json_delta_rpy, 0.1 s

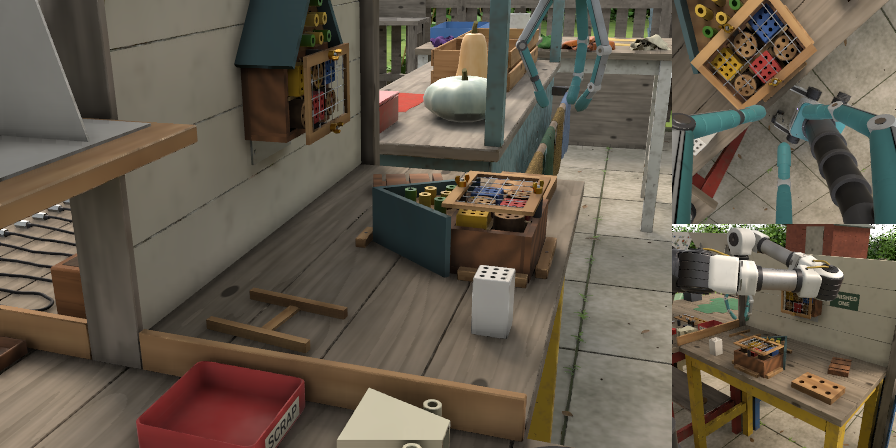R 307 -231 1105, 0 0 -100, -99 15 0, 45, tips 0 -29 200, 25 14 199, -25 14 200. Base. Camera 738 821 1310, -9 -94 -34, -99 10 -2

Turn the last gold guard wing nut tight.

{"done": true}
